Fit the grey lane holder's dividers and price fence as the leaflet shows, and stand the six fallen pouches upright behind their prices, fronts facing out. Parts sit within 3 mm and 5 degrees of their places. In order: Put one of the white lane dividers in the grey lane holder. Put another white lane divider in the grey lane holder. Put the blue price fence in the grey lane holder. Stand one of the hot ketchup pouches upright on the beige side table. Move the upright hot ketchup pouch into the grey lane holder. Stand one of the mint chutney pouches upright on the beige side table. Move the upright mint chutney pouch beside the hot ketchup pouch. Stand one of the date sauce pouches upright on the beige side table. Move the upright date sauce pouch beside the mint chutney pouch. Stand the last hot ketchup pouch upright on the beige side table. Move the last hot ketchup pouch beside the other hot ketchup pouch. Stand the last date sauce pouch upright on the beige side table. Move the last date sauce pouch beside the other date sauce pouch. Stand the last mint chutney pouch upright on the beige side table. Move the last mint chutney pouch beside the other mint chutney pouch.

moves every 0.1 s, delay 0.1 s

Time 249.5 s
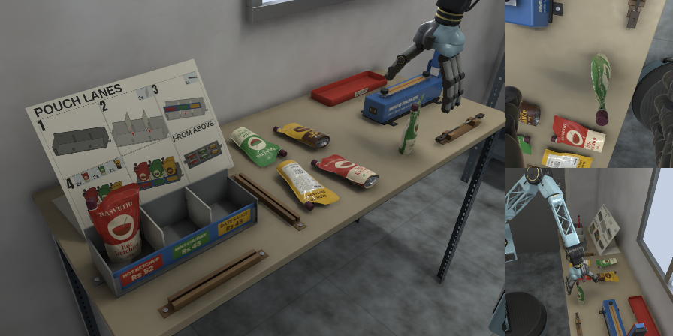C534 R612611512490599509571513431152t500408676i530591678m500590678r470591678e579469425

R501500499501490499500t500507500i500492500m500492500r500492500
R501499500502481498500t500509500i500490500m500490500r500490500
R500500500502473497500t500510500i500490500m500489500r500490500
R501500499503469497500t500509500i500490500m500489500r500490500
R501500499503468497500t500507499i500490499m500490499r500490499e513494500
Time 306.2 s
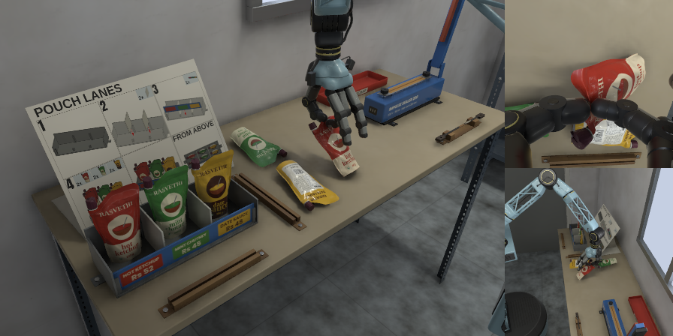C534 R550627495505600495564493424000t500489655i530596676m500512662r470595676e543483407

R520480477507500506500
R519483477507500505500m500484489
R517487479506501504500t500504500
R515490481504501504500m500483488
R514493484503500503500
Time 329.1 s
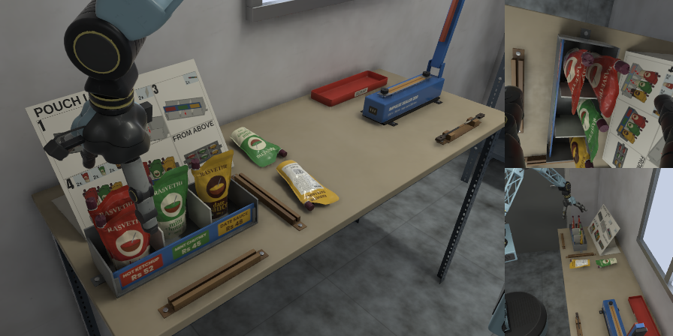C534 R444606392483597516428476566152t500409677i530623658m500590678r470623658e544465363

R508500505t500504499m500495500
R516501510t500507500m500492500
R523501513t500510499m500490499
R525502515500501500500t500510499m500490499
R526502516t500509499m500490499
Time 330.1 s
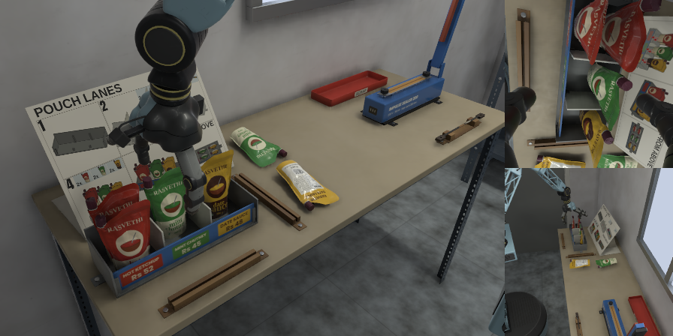C534 R465608405484597516430477568112t500428676i530625657m500564678r470624657e555457368

R526502515500502500500t500508500m500488500
R526502516499502500500t500509500m500488500
R527503516499503499500t500509499m500488495
R527503515t500509500m500488490
R526502515500502499500t500509500m500489486
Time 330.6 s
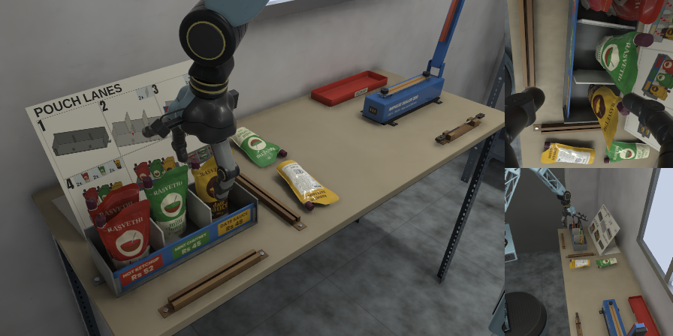C534 R479610413485598516433478571083t500439676i530625657m500545675r470624657e561454373

R526502515500503500500t500509500m500490487
R526502516t500510499m500490491
R526503516500502499500t500510495m500496496
R526502516499503499500t500511490m500497499
R526502515t500511486m500497500
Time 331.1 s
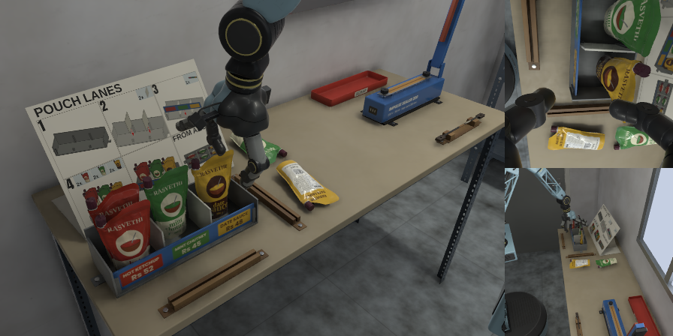C534 R493611421486598517436478574055t500452674i530625657m500531660r470624657e567451377

R527502515500502500500t500510486
R526502515500502500500t500510491
R526503515500503499500t500506497
R526503516t500498504i500498501m500495498r500498502
R526502516500502499500t500494503i500499500m500499500r500500499
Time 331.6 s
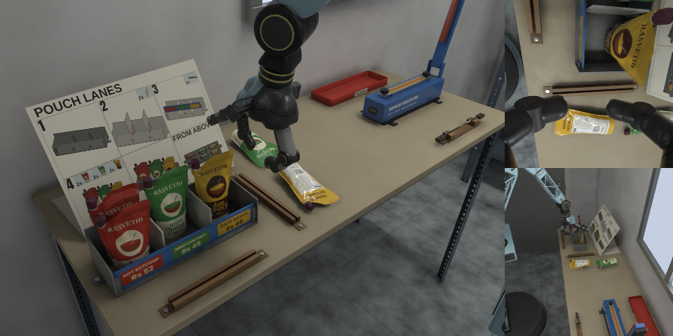C534 R507612429487598516439479577038t500467658i530625657m500528660r470624657e573449381

R526502515500503500500t500499499i500501499
R526503515499503499500t500503497m500502501
R526502515499502499500r500503497
R526502515500502500500
R526502515500502500500t500503499
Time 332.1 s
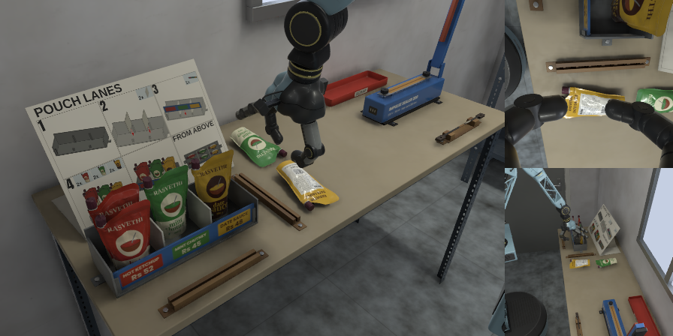C534 R521613438488598516442480579038t500466658i530625656m500528660r470620661e579448386

R526502516500502499500t500503500r500503497
R526504516500503499500
R526507515t500502500
R524510514500502500500r500503497
R521515513500502500500r500503497
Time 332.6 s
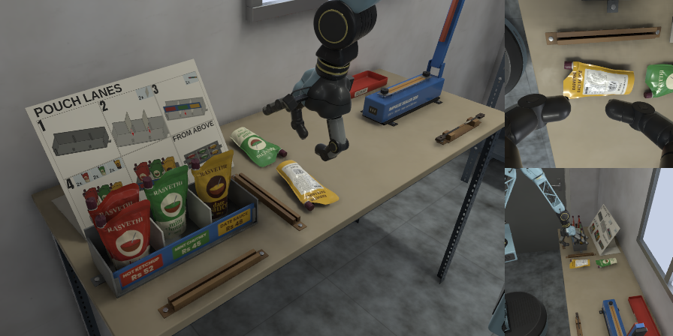C534 R535616446489598517445480581035t500469658i530625656m500528660r470619662e584448392

R518520511500502499500r500503497
R513525507r500503497
R509528505500501500500
R505529503500501500500r500505496
R502529501r500506495
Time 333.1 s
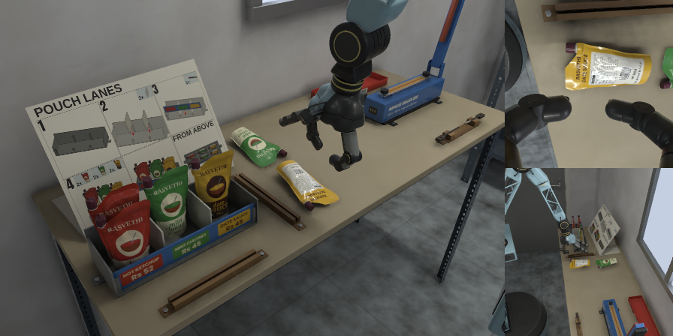C534 R542628450490598516448481583035t500470658i530625656m500528660r470615665e578455403

R500530500
R500529501r500505496
R500526501r500505496
R500521500r500505496
R500512499r500503497
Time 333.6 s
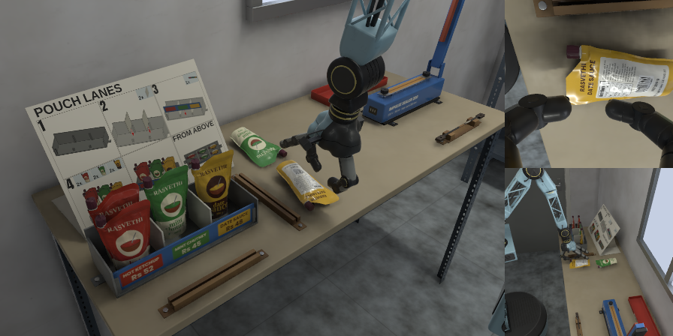C534 R542643450490598516448481583035t500470658i530625656m500528660r470622659e569465412

hold
R501500500
hold
R500502499
R500509498
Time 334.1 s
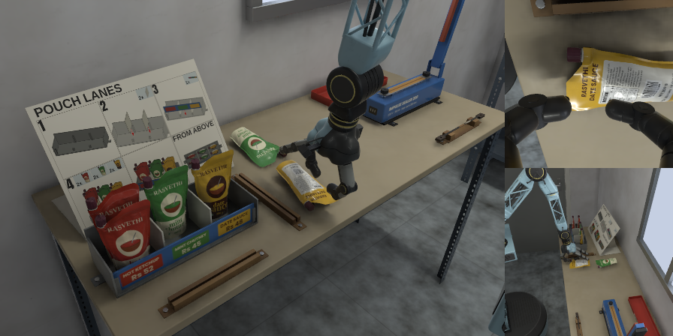C534 R542645450490598516448481583035t500470658i530625656m500528660r470624657e568466412

R501518497500501500500
R501523497
R501524498
R500519499
R500513500t500502500m500498500
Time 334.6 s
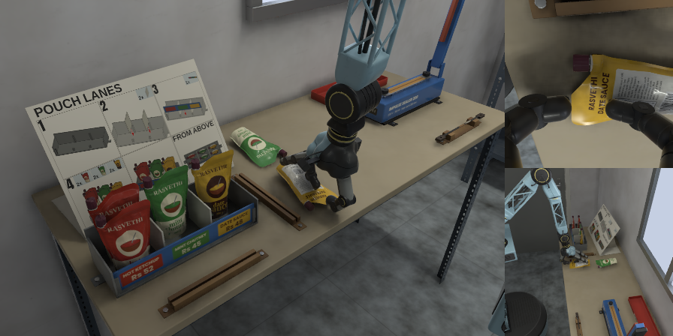C534 R543655449490598516449481584035t500470658i530625656m500528660r470624657e561474417

R499507501t500505500m500495500
R498504503t500508501m500491500
R497505505t500511501m500489500
R497505505m500495500
R497506505t500504500m500495500
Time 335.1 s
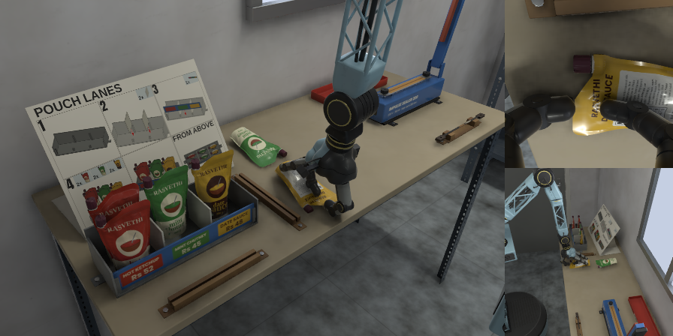C534 R542657449491598515448482584019t500476658i530625656m500518660r470624657e561475419

R497506505t500501498i500497503m500494497r500498502
R497506506t500505496i500493506m500486493r500493506
R497505505t500510494i500493506m500482490
Rt500510496i500492506m500486493r500492506
Rt500509498i500492506m500490497r500492506
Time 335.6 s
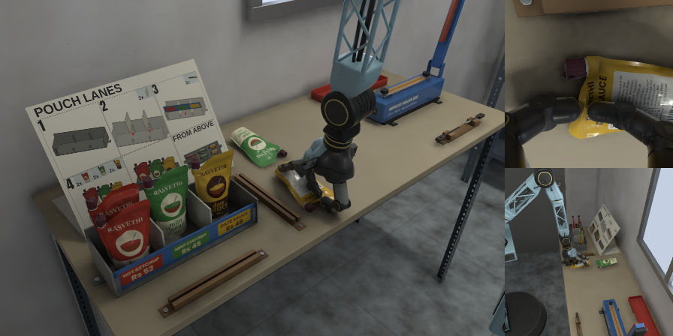C534 R541658451490598516448481584001t500481655i530621660m500506654r470619662e561476419

Rt500510497i500492506r500492506
Ri500492506m500489496r500492505
Rt500511496m500487494r500492505
Rt500512495i500492506r500492505
Rr500492505
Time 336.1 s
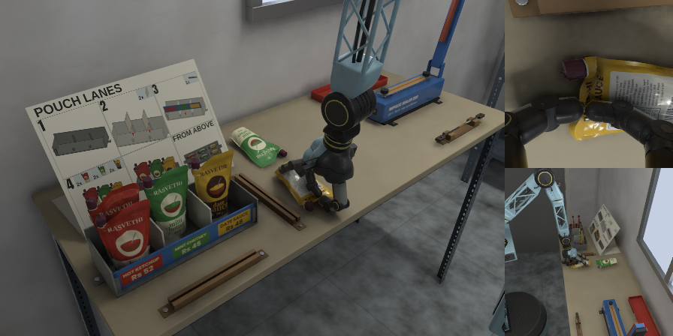C534 R541658451490598517449480584001t500482656i530616664m500506656r470609668e560476419

R499499502t500511496i500492505m500487494r500492505
R498489504t500510496i500492505m500488495r500492505
R497477505i500492505r500493504
R496466507i500492505m500488494
R494461509499500499500i500492505
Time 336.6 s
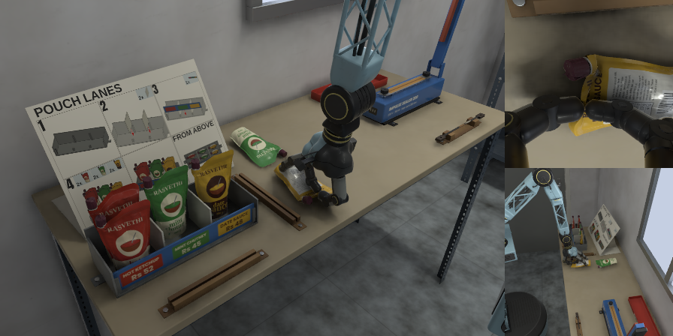C534 R540651453490598517449480583000t500483657i530608670m500507658r470600675e565469415

R493460511497500498500t500510495i500492505r500498501
R491461514495500497500i500493504
R490463517493500496500i500496502
R487467520492500495500m500489496
R485472523492500495500i500499500
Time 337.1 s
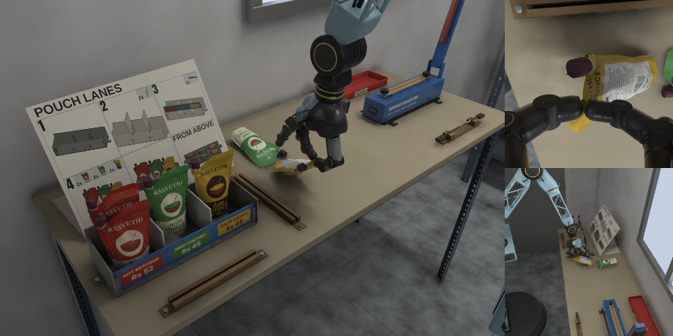C534 R536631460495599509448489585001t500482660i530598675m500506657r470598676e577460411

R484477525492500495500i500499500
R484480526491500495500i500498500m500489495
R484483526492500495500i500497501
R485487524493500496500e497514519
R487490520494500497500
